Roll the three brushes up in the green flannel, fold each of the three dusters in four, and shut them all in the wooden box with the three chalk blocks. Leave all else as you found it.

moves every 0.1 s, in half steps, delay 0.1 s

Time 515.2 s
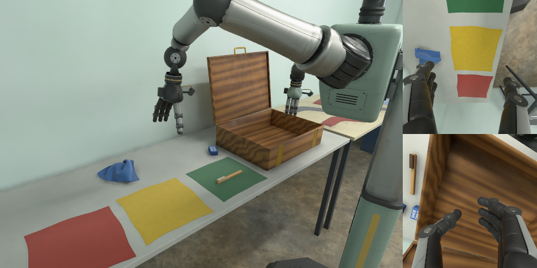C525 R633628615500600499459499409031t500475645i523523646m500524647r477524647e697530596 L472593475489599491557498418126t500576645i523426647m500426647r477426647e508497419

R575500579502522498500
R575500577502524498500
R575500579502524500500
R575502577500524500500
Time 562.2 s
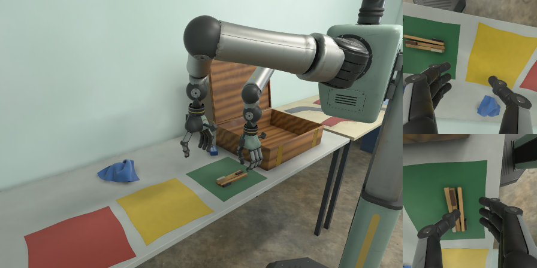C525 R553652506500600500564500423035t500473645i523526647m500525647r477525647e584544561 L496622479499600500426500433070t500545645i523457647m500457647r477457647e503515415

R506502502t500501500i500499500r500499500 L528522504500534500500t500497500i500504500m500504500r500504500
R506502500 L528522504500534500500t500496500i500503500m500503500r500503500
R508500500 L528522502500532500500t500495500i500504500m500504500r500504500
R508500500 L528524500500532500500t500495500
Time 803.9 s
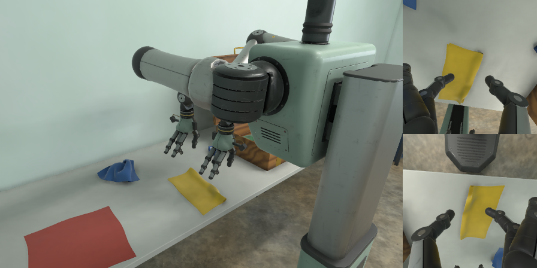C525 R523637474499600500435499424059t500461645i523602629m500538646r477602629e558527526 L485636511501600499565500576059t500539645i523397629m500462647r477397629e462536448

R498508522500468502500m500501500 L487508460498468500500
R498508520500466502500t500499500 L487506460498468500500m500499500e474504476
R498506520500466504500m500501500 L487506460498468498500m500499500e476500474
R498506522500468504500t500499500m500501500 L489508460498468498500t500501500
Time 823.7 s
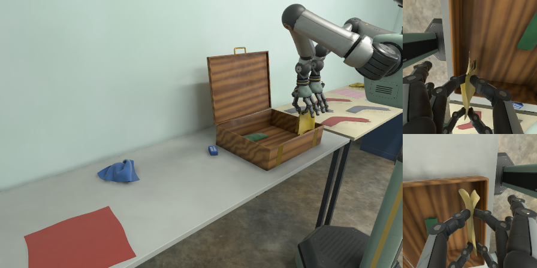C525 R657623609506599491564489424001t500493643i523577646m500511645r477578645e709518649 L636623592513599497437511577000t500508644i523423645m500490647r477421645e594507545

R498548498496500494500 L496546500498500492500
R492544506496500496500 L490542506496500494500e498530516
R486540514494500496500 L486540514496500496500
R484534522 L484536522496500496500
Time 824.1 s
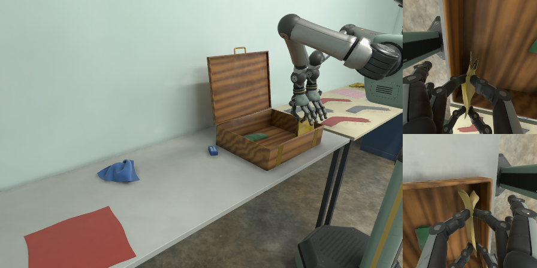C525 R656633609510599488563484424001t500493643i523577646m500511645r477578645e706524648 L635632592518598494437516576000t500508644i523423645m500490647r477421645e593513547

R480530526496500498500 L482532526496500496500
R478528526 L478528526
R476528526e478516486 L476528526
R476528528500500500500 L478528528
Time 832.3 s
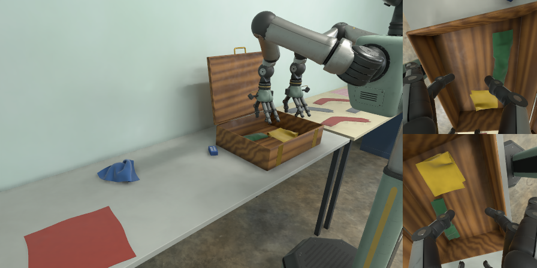C525 R619622591501600497542497409058t500461645i523602630m500537647r477603629e676521621 L574621570501600497458503591057t500538645i523405635m500463647r477400631e552511509

B500560501
B499563500
B499565501
B500567501
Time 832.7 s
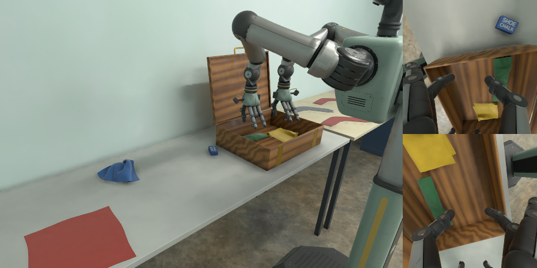C525 R601622576501600497542497409058t500461645i523602630m500537647r477603629e661521608 L556621555501600497458503591057t500538645i523405635m500463647r477400631e537511496

B500570501
B499571501
B499572501
B500573501
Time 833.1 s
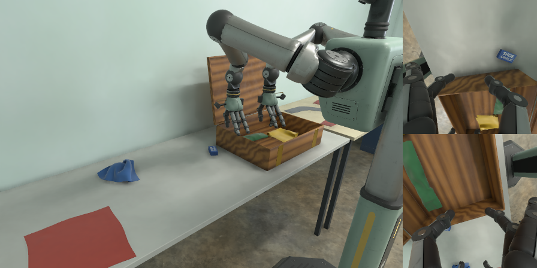C525 R575622554501600497543497410058t500461645i523602630m500537647r477603629e632521583 L530621533501600497457503590057t500538645i523405635m500463647r477400631e508511471

B500574501
B500574501
B500574501
B499575501
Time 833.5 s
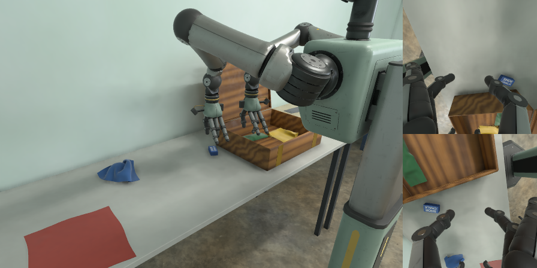C525 R550622532501600498543497410058t500461645i523602630m500537647r477603629e607521562 L505621511501600497457503590057t500538645i523405635m500463647r477400631e484511449

B499574501
B500573501
B500573501
B499571501
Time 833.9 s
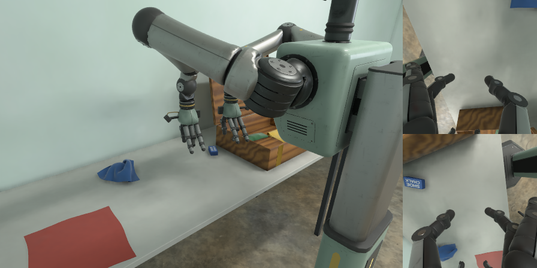C525 R529622514501600498543497410058t500461645i523602630m500537647r477603629e588521546 L484621493501600497457503590057t500538645i523405635m500463647r477400631e465511433

B499571501
B500568500
B500566500
B500564501
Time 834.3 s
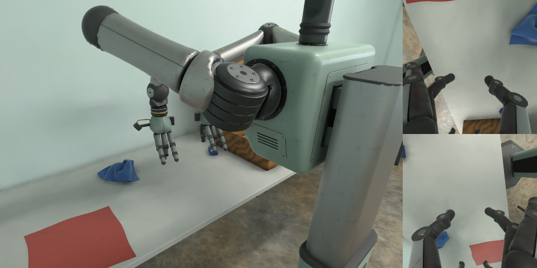C525 R505622493501600498543497410058t500461645i523602630m500537647r477603629e565521526 L460621472501600497457503590057t500538645i523405635m500463647r477400631e442511413

B500562501
B500559501
B499556501
B499554501
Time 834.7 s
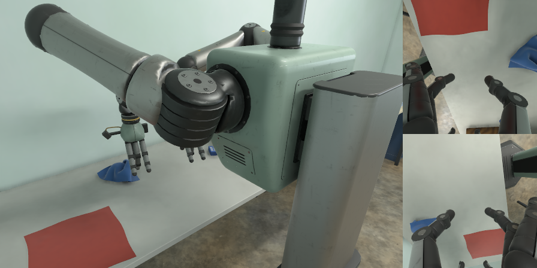C525 R485622476501600498543497410058t500461645i523602630m500537647r477603629e544521508 L440621454501600497456503590057t500538645i523405635m500463647r477400631e422511395

B500551500
B500547500
B500544501
B500540501
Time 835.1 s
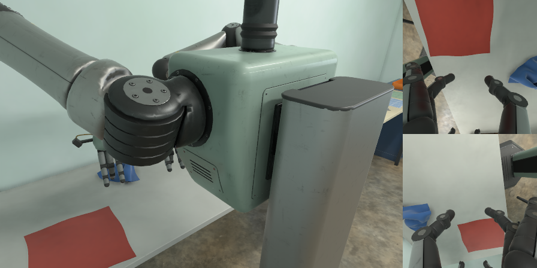C525 R466622459501600498544497410058t500461645i523602630m500537647r477603629e524521491 L421621438501600497456503590057t500538645i523405635m500463647r477400631e402511377

B500536500
B500532500
B500528501
B499524501
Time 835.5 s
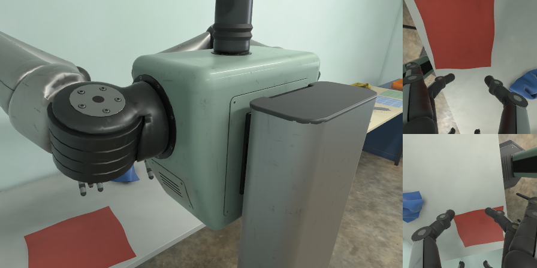C525 R456622450501600498544497410058t500461645i523602630m500537647r477603629e515521483 L411621429501600497456503590057t500538645i523405635m500463647r477400631e393511369

B499519500
B500515500
B500511500
B500506500
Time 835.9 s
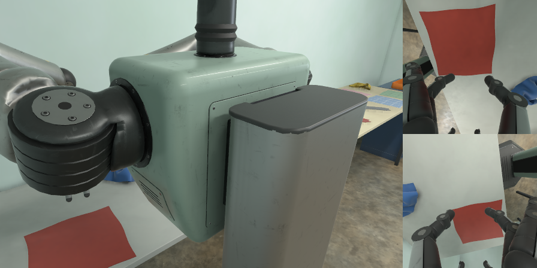C525 R449622444501600498544497410058t500461645i523602630m500537647r477603629e509521477 L404621422501600497456503590057t500538645i523405635m500463647r477400631e386511363

hold
hold
R496506480500514500500 L498504504500514500500
R483512456500528500500 L490512508500528500500e500514510
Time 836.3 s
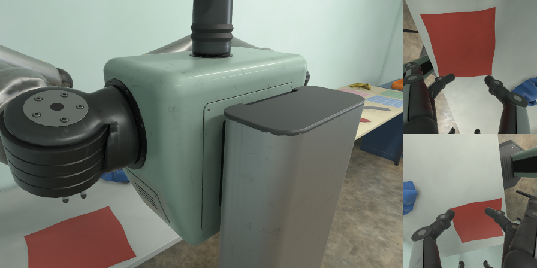C525 R448622443501600498544497410058t500461645i523602630m500537647r477603629e507521476 L403621422501600497456503590057t500538645i523405635m500463647r477400631e385511362

R477516446500534500500 L486516508500534500500e496526510
R477516448500534500500 L484516508500534500500
R479516448500534500500 L486516508502534500500
R479514448500534500500 L488516510502534500500e500516510
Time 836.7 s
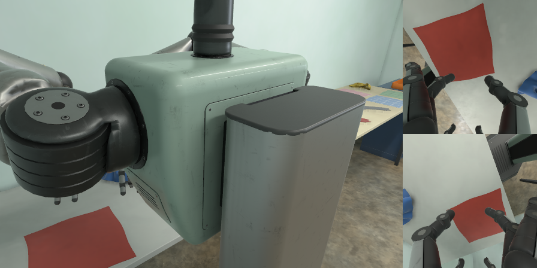C525 R444625434501600497522497402058t500461645i523602630m500537647r477603629e500525473 L400625424501600497478504597057t500538645i523405635m500463647r477400631e385514364

R481514450500534500500e460508473 L490516508500534500500e496526508
R481514450500534502500e460496469 L488516508500534500500e502522514
R479516450500534502500e462504469 L486514510502534500500e504514514
R479516450500534500500 L488516510502534500500e502518512
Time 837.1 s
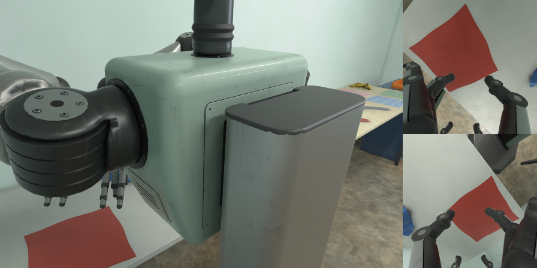C525 R438629421500600498493498400058t500461645i523602630m500537647r477603629e489527465 L397629426500600497507503600057t500538645i523405635m500463647r477400631e385518366

R479514450500534500500 L490516508500534500500e498526508
R481514448500534500500 L488514510500534502500
R481514450500532500500 L488514510500532502500
R481516450500532500500 L490514510502532500500e502518510
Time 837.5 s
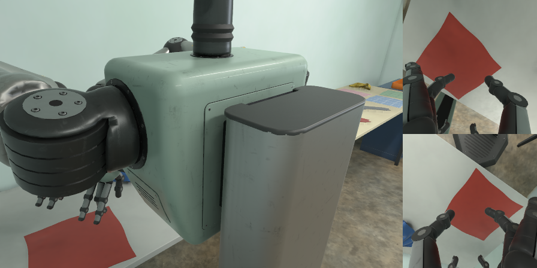C525 R434632412500600498471498404058t500461645i523602630m500537647r477603629e483531460 L394632428499600497529503596057t500538645i523405635m500463647r477400631e385522368

R481516450500534502500 L490516508502534500500e498526506
R479516450500534502500 L488516508500534500500e502520510
R479514450500534500500 L486514510500534500500e506514514
R481514450500532500500 L488516510500534500500e504518512
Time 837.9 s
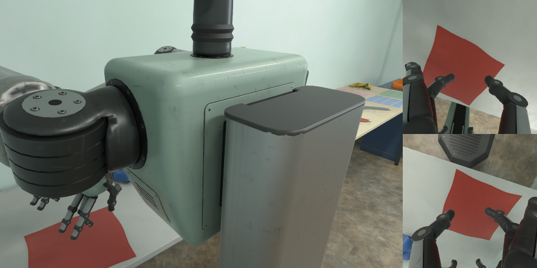C525 R429636401499600498447498415058t500461645i523602630m500537647r477603629e476537452 L391636430499600498552503585057t500538645i523405635m500463647r477400631e385525369

R481514450500532502500 L490516510500534500500e502524510
R481516450500534502500 L490514510502532500500e502520508
R481516450498534500500 L488514508502532500500e504518510
R481514454498530500500 L488514508500532502500e502524508
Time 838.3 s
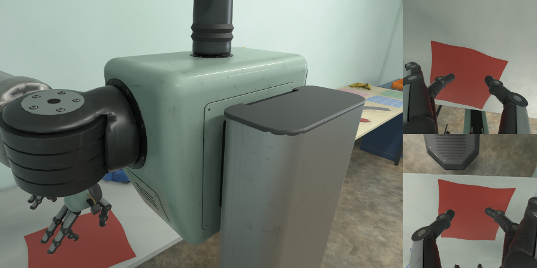C525 R423640389498600498425498433058t500461645i523602630m500537647r477603629e469544440 L387640433499600498574502567057t500538645i523405635m500463647r477400631e386529371

R490506472500520502500 L494508506500520502500
hold
R504498500
hold
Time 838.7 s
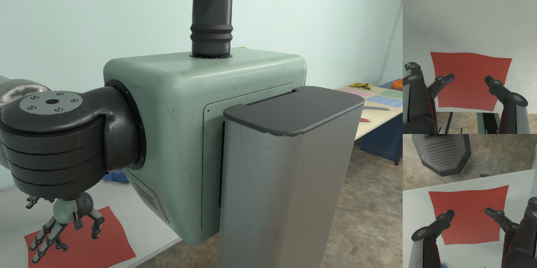C525 R421642384498600499418497443058t500461645i523602630m500537647r477603629e467545437 L386642434498600498582503557057t500538645i523405635m500463647r477400631e386531372

hold
hold
R500498500
R500500502 L500500500
